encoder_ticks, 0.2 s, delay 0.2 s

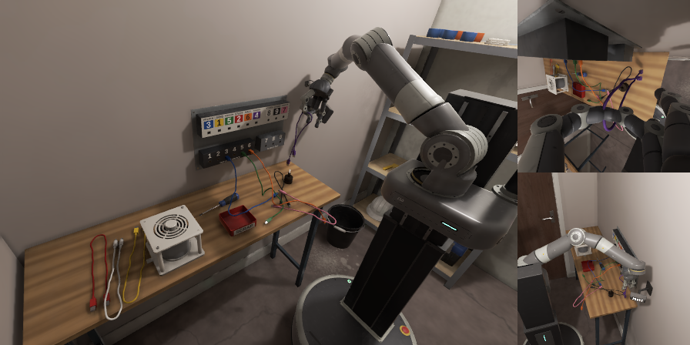R joints 92 56 -44 67 -76 -119 -96, -69 -627 1157, 59 -2 -80, -80 2 -60, 0, tips 0 -10 157, 30 94 176, 0 7 158, -30 94 176. Torso joints 901. Base. Camera 845 128 1562, -55 -63 -55, -78 62 7
3099,2684,1549,2812,1182,689,959,0,0,-10,157,30,94,176,0,7,158,-30,94,176,901,0,0,2048

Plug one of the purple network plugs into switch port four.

3098,2684,1549,2812,1182,689,958,0,0,7,144,30,94,176,0,-22,137,-30,95,177,901,0,0,2048
